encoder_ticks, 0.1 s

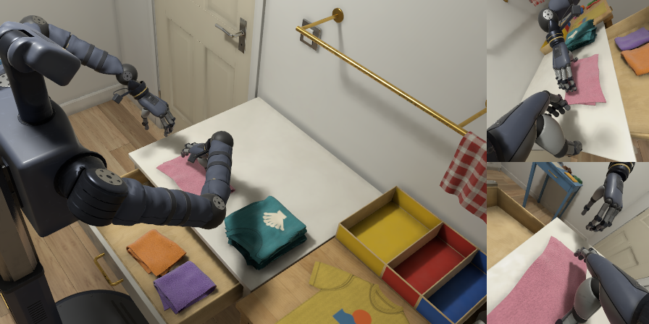R joints 53 11 -67 66 78 -61 -50, 537 54 836, 0 -1 -100, 0 100 -1, 96, tips 14 -36 106, 21 129 107, 5 130 108, -13 131 105, -30 124 85. L joints 94 62 -125 100 115 -26 -43, 502 257 900, 1 -1 -100, -50 86 -1, 63, tips 15 -8 125, 21 -85 126, 4 -85 125, -13 -86 122, -27 -85 110. Torso joints 752. Base. Camera -204 -979 2095, 49 53 -69, 77 -64 6
2649,2173,1288,2798,2940,1353,1482,96,14,-36,106,21,129,107,5,130,108,-13,131,105,-30,124,85,3121,2749,627,3187,3360,1750,1556,63,15,-8,125,21,-85,126,4,-85,125,-13,-86,122,-27,-85,110,752,0,0,2048

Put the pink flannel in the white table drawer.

2671,2158,1300,2760,2956,1335,1462,96,15,-36,106,22,129,107,4,130,108,-13,131,105,-31,125,84,3121,2749,627,3187,3361,1750,1555,63,15,-8,125,22,-86,126,4,-85,125,-13,-86,122,-28,-89,109,752,0,0,2048
